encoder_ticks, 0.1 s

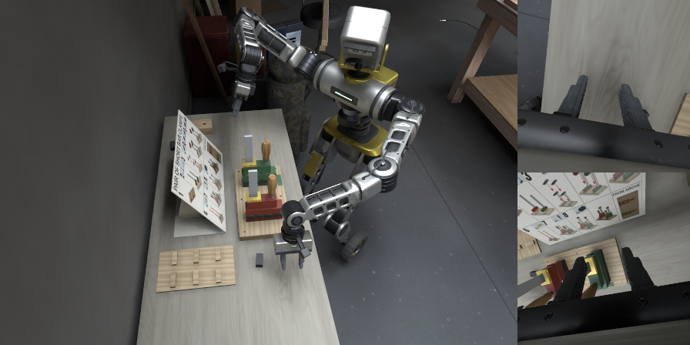R joints 145 54 -122 116 -76 85 98, 419 -253 327, 32 -11 -94, -67 -73 -14, 49. L joints 87 20 -101 47 -99 77 82, 630 235 92, 16 20 -97, 78 -62 0, 44. Torso joints 366. Base. Camera 1073 543 1102, -47 -49 -74, -71 70 -1
3693,2659,662,3368,1186,3016,3164,49,3041,2274,903,2588,920,2929,2977,44,366,0,0,2048

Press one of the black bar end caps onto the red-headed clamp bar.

3713,2788,673,3418,1117,3075,2957,49,3013,2252,900,2547,914,2899,2977,44,367,0,0,2048
